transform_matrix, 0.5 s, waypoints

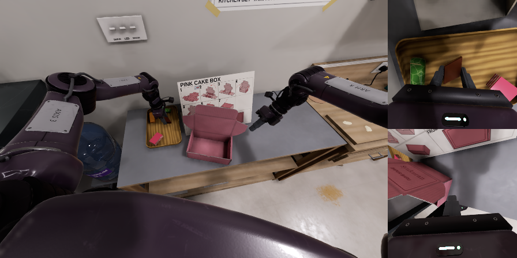R 548 -180 143, -22 45 -87, 38 -78 -50, 0. L 599 305 20, 3 -17 -98, -98 -21 1, 40. Base. Head 13 54. Camera 129 16 654, 56 13 -82, 22 -98 0
right matrix: 0.898 0.380 -0.222 0.548 0.440 -0.779 0.446 -0.180 -0.004 -0.499 -0.867 0.143; gripper: 0.000
left matrix: 0.212 -0.977 0.032 0.599 -0.961 -0.215 -0.174 0.305 0.177 0.006 -0.984 0.020; gripper: 0.040
base: 0.000 0.000 0.000
head: 0.220 0.949

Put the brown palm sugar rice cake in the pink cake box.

right matrix: 0.898 0.379 -0.223 0.549 0.440 -0.780 0.445 -0.180 -0.005 -0.498 -0.867 0.142
left matrix: 0.230 -0.973 0.034 0.593 -0.957 -0.232 -0.174 0.301 0.178 0.008 -0.984 0.067; gripper: 0.036
